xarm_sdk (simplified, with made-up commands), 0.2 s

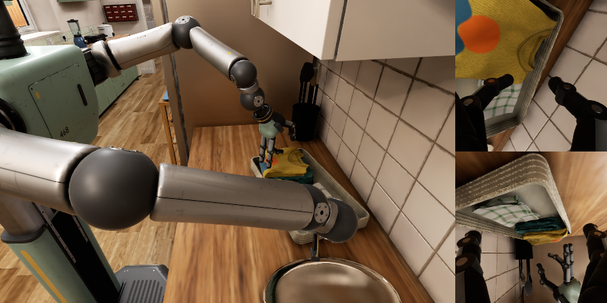R 738 -112 1013, 8 71 -70, -99 11 0, 126, tips 0 -75 145, 23 102 129, 0 74 147, -23 103 129. L 732 165 1065, 54 19 -82, 71 42 57, 44, tips 0 32 145, 23 -102 130, 0 -30 147, -23 -102 129. Base. Camera 547 -572 1524, -3 84 -55, 100 0 -4
right.set_servo_cartesian([738.2, -111.8, 1013.4, 179.9, 45.3, -96.5])
right.set_gripper_position(850)
right.move_thumb(0.0, -75.4, 145.3)
right.move_index(23.0, 102.3, 129.4)
right.move_middle(0.0, 74.2, 146.7)
right.move_ring(-23.0, 102.6, 129.3)
left.set_servo_cartesian([732.5, 164.9, 1064.6, 145.4, 5.4, 117.0])
left.set_gripper_position(297)
left.move_thumb(0.0, 31.7, 145.2)
left.move_index(23.0, -102.3, 129.5)
left.move_middle(0.0, -30.1, 146.8)
left.move_ring(-23.0, -102.4, 129.3)
base.move(0.0, 0.0, 0.0)

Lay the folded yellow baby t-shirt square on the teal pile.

right.set_servo_cartesian([738.3, -111.8, 1013.4, 179.9, 45.3, -96.4])
right.move_thumb(0.0, -74.6, 145.3)
right.move_index(23.0, 102.2, 129.4)
right.move_middle(0.0, 73.4, 146.5)
right.move_ring(-23.0, 102.9, 129.1)
left.set_servo_cartesian([734.4, 157.9, 1061.8, 143.5, -0.4, 109.8])
left.set_gripper_position(296)
left.move_thumb(0.0, 31.4, 145.2)
left.move_index(23.0, -102.6, 129.3)
left.move_middle(0.0, -30.2, 146.8)
left.move_ring(-23.0, -102.3, 129.3)
